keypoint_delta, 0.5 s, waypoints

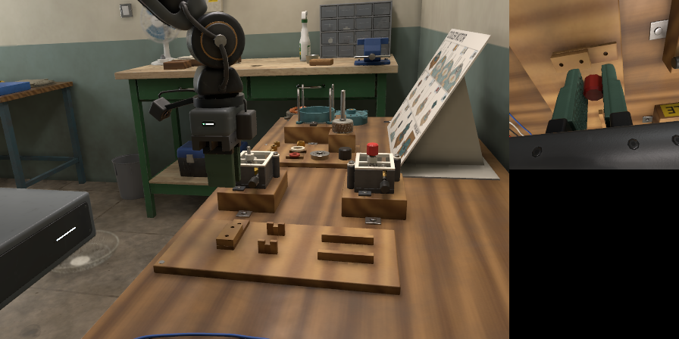R -54 209 617, 0 100 0, 24 0 97, 18. Base. Camera 308, -2 31 95, 100 5 0

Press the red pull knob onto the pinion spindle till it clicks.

R523469607507500520498499485 B500500500
